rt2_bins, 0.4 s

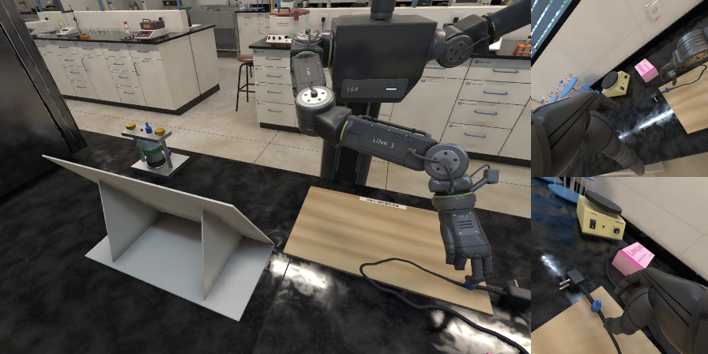R 652 92 972, -2 22 -98, 100 4 -1, 40, tips 12 13 105, 20 66 105, 5 65 105, -8 34 55, -18 32 50. L 444 293 1238, 0 0 -100, -100 0 0, 81, tips 13 10 103, 18 -89 104, 3 -90 105, -11 -90 102, -24 -88 86. Base. Camera 993 -233 1424, -79 -11 -60, -11 99 -5

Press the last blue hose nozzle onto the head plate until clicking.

0 129 134 127 128 128 128 128 128 128 128 128 128 128 128 128 128 128 128 128 128 128 128 128 128 128 128 128 128 0 128 128 128 128 128 128 128 128 128 128 128 128 128 128 128 128 128 128
